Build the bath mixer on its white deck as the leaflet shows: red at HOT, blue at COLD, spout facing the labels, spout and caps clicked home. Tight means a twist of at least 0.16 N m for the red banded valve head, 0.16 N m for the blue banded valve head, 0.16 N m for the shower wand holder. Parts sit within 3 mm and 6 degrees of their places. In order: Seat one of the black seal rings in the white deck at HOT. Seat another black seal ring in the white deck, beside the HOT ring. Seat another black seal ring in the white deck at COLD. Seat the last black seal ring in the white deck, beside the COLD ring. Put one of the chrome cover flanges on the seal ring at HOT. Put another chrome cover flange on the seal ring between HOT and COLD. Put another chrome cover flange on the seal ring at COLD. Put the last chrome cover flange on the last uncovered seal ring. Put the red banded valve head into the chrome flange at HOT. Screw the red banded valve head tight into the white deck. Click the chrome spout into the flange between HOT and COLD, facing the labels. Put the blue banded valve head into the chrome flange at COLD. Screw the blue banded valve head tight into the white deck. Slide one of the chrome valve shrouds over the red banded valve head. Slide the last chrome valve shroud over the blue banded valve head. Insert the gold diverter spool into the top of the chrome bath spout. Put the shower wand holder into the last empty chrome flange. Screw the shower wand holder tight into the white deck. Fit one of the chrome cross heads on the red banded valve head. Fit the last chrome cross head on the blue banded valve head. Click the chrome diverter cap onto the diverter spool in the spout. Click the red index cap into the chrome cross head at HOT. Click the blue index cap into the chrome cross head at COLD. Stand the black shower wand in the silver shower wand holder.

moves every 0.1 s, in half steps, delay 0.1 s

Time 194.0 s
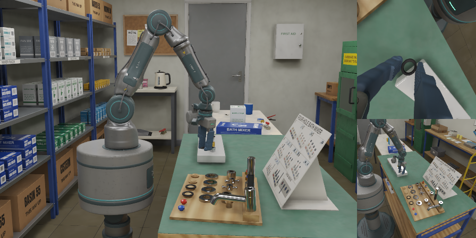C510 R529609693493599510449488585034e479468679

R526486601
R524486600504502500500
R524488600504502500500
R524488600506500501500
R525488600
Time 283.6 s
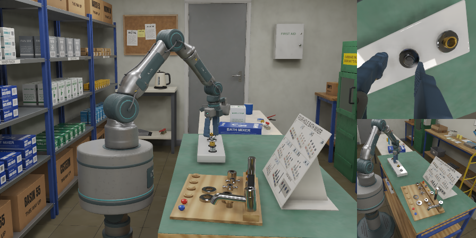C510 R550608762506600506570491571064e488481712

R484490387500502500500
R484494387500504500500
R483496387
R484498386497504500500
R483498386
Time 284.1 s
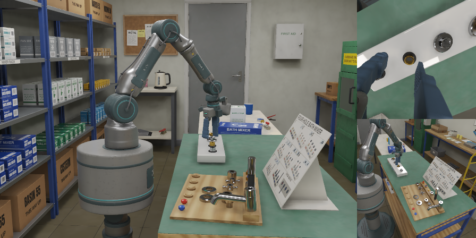C510 R547606733506600507571490570064e484473697

R482498386
R483498384499502501500
R483498384499504501500
R484496386
R485498385497504500500
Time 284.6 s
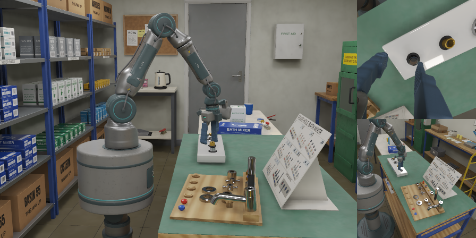C510 R543607703506600507573491568064e480468683

R484498385
R483498385
R483498385497502500500
R485498385497504500500
R485498385
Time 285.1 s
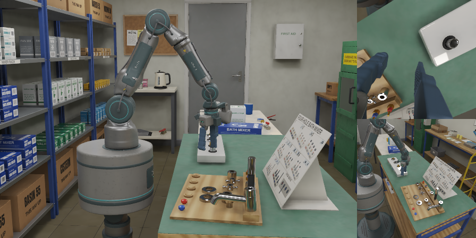C510 R539606674506600507575491566064e477467670

R484498385497504500500
R484498385
R484498386497502500500
R484500386497502500500
R485500385497504500500
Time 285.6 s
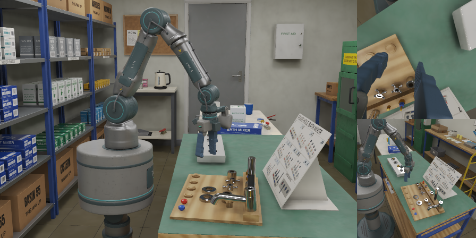C510 R535606644507600507576490564064e476467658

R484500385
R483502385497502500500
R484506386497502500500
R484510389
R484516392
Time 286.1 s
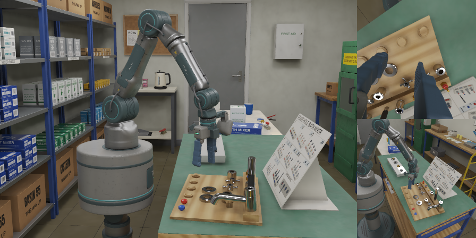C510 R531608614507599507577490562064e477471643

R487520402497502500500
R491518426
R493512451
R496504476
hold
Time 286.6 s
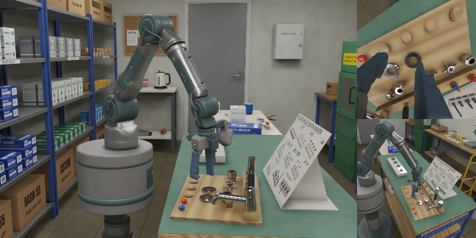C510 R529612595507600506578490562064e478477633

hold
hold
hold
hold
R499498504
hold
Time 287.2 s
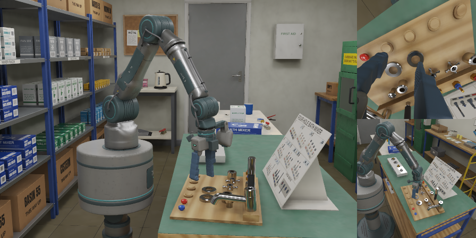C510 R529612594507600506578491562064e478477633

R499498504
hold
hold
R512514514
R524534524
R530550526
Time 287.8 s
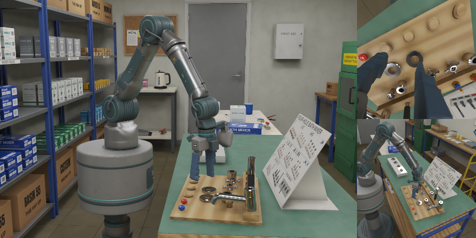C510 R530614596507600506578491562064e482478633

R524554521500500500500
R513546513
R503532505
R497514500
R493504499
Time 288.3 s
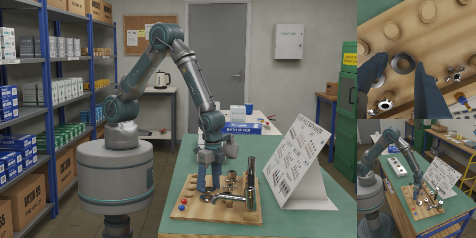C510 R535626599507600506578491562064e489484630

hold
hold
hold
R499498502500500500460
R499498502500500500460
R499498502500500500460
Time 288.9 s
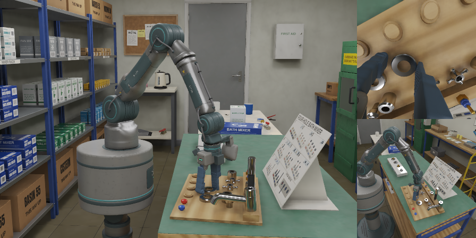C510 R534627599507600506578491562060e488485629

R499496502500500500460
R499496502500500500490
R499496502500500500490
R496498502500500500490
hold
hold
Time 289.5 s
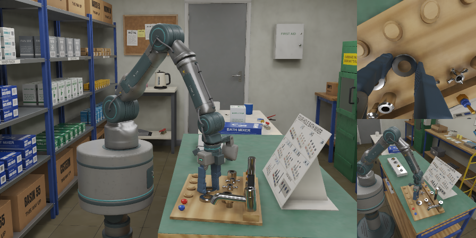C510 R534627599507600506578491562055e488485629

hold
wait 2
R499470507
R502442517
R503426548
R505428578
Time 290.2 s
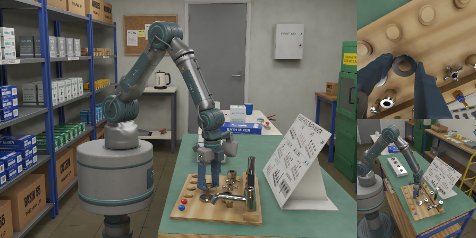C510 R535620601507600506578491562055e484479635

R508440600
R507454610500500500500
R508466616
R507468617
R509470619
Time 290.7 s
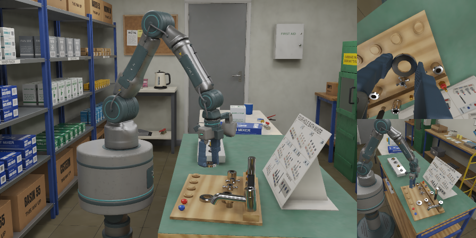C510 R537607628507600505578492562055e478469654

R508472619
R508478619
R507482620
R509486621
R508490623
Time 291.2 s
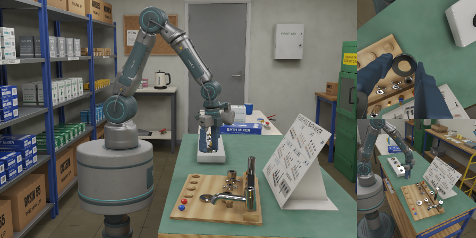C510 R539601659507600504578492562055e474465668

R509494621
R509496621
R509496621
R509498621
R509498621
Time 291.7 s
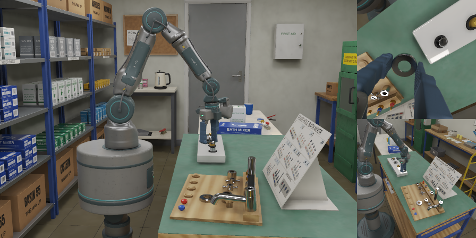C510 R541601690507600504578492562055e475466680

R509498621
R507498620
R507500620
R508500616
R509498609
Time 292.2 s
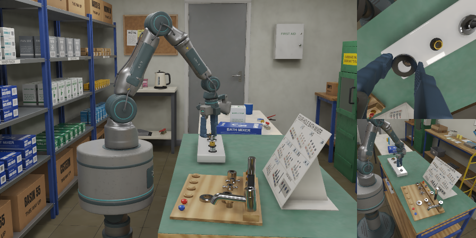C510 R543601721507600504578492562055e479469693

R506498583
R502498555
R500498526
R499498507503500500500
hold
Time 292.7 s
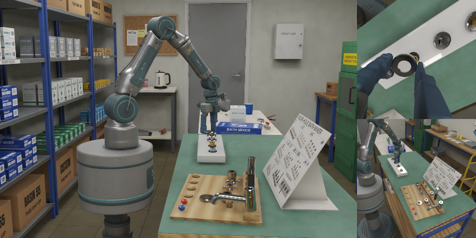C510 R545601737507600505578492562055e480472699

hold
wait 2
R498496496
hold
R498496496
hold
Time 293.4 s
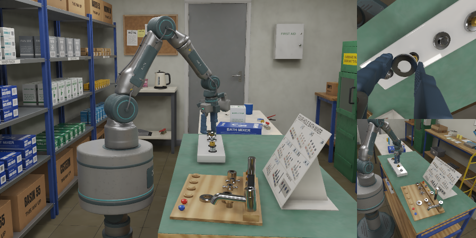C510 R545601737507600505578491562055e480472699

hold
R508520506
R519544515
R522554517
R516548512
R505532504
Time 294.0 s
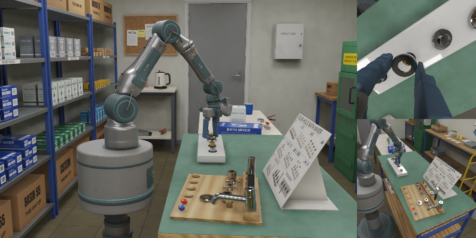C510 R549610740506600505578492562055e488478704

R500520500
R497518498
R497522498
R498520499
R497516498
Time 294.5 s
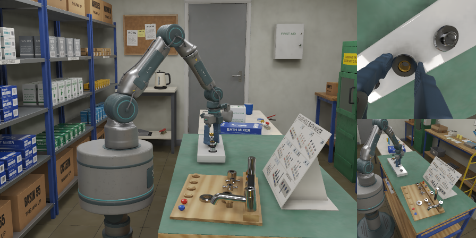C510 R549617740507600505578491562055e492481706

R497506498
R497500498
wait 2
R497498498500500500510
R497498498500500500506
hold
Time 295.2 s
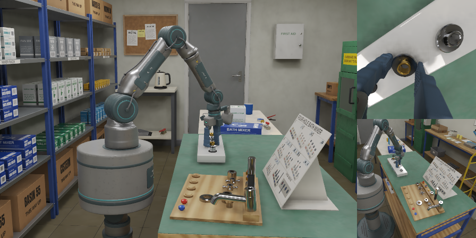C510 R549618740506600505578492562059e492481706

hold
R497498498
hold
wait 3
R498480499
R499460494500500500503
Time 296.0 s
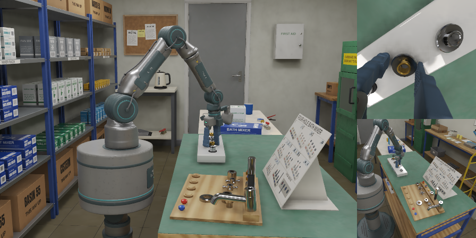C510 R549618740507600505578492562061e492481706

R496442476501500498500
R491442450
R488458419
R485478396
R484492385
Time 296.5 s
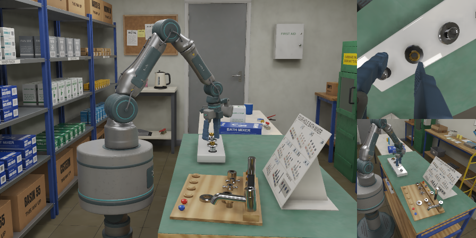C510 R548607728507600506578491562064e484473695

R482496384
R481498383
R482498381
R482498381
R481498383
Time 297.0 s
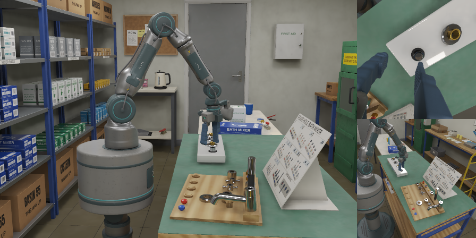C510 R543606698507600507578490562064e480468681

R481498383
R482498381
R482498381
R481498383
R481500383
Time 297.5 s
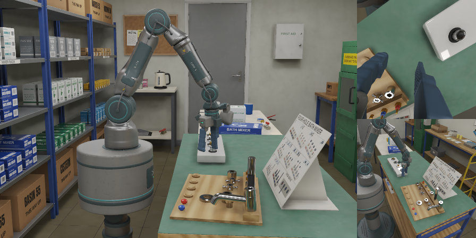C510 R539606668507599507578490562064e477467668

R481500383
R482500384
R482498384
R482498381
R481498383
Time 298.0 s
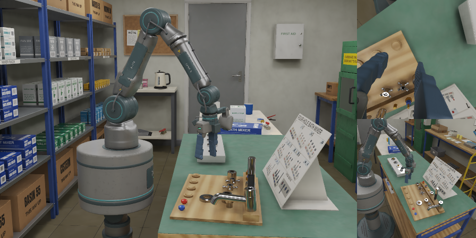C510 R535606637507599507578490562064e476468654

R482500384496500502500
R482500384
R482500384
R479502384
R481506385
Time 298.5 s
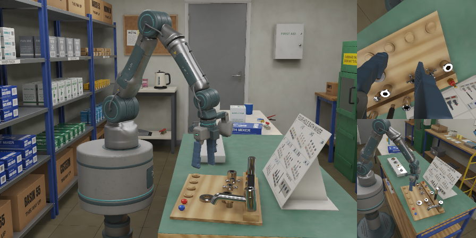C510 R530607607507600507578490562064e476472640

R483510387
R483516390
R484520398
R487518423
R491512450
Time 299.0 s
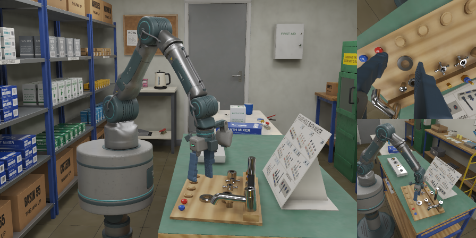C510 R526611579507600507578490562064e477481625

R496506476
hold
hold
hold
hold
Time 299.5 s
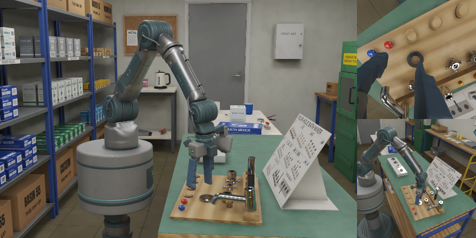C510 R525612574506600506578491562064e478482623

hold
R499496504
hold
hold
hold
R513516513
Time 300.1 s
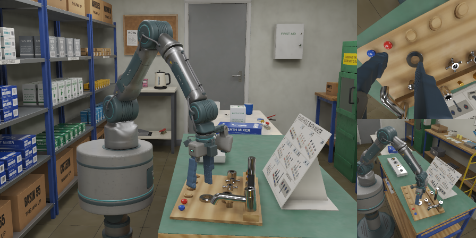C510 R526612575506600506578491562064e478482623

R525536523
R529552528498500499500
R524552521
R512544514
R503532505
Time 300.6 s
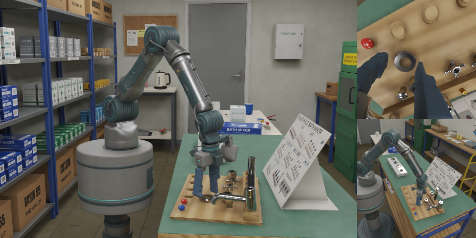C510 R532624579507600505578491562064e485488621

R496516502
R493504499
R496498499
hold
R499498502
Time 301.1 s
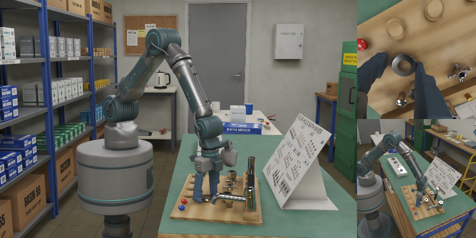C510 R531627579507600505578491562064e486489619

R498498503500500500460
R498498503500500500460
R499498502500500500460
R499496502500500500460
R499496502500500500490
R499496502500500500490
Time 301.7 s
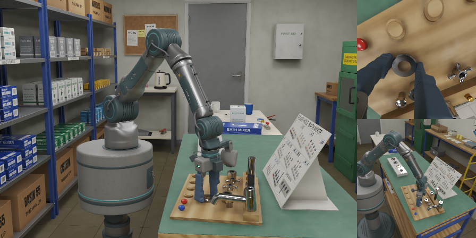C510 R531627579507600506578491562055e486489619

R499498502500500500490
hold
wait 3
R499476517
R501456537
R505452571
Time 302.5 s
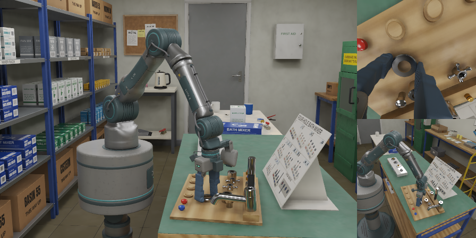C510 R531624581507600506578491562055e484486623

R509462599
R511470616
R510474620
R508478619
R508480619
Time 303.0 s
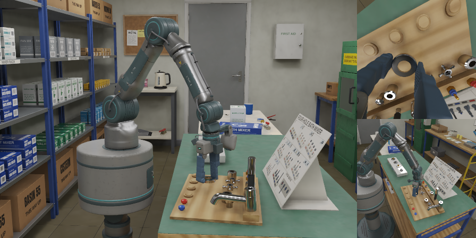C510 R534616607507600505578492562055e483476640

R510480620
R510480620
R510480620
R510478620
R510478620
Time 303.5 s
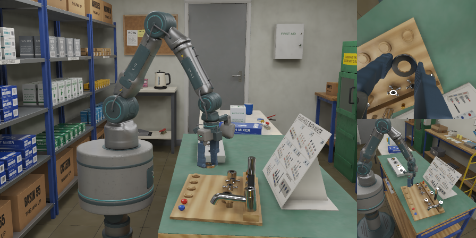C510 R536612638507600504578492562055e481470657

R510480620
R511480621
R511480621504500498500
R510480620
R508480619
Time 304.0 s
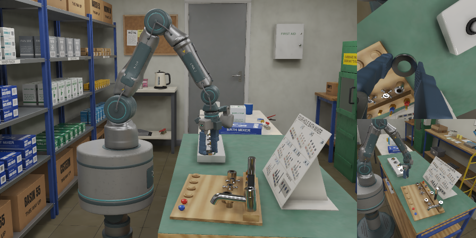C510 R539607669507600505578491562055e477467672

R510480620
R510480620
R511480615
R509480609
R507484585
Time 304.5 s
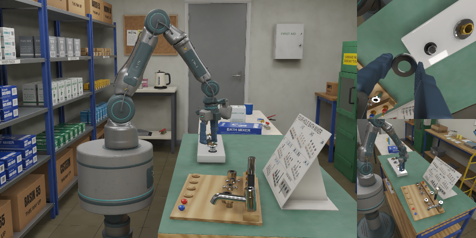C510 R542602699507600504578491562055e476467684

R505490555
R503494525
hold
hold
hold
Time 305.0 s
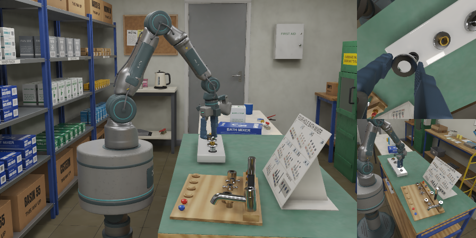C510 R543601709507600505578491562055e477467686

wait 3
R498498496
hold
hold
R498496499
hold
R503508505
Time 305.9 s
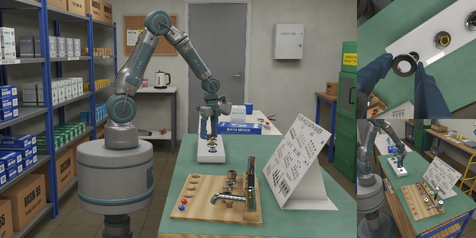C510 R543601709507600505578491562055e477467686

R514532514
R521548519
R518552516
R510540510500500500500
R502526504
